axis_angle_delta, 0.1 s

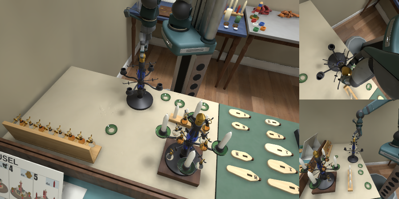R 365 342 296, 21 57 -80, -28 -75 -60, 16, tips 15 25 124, 16 68 125, 6 45 63. Base. Camera 539 1039 785, -21 -64 -73, -97 23 8

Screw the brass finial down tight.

position: 0.0 0.0 0.0; rotation: 0.00 -0.01 -1.00 5.6; gripper: 0.1; thumb: 0.1 1.2 -0.3; index: 0.1 -1.1 -0.3; middle: 0.0 0.0 0.0
base: 0.0 0.0 0.0
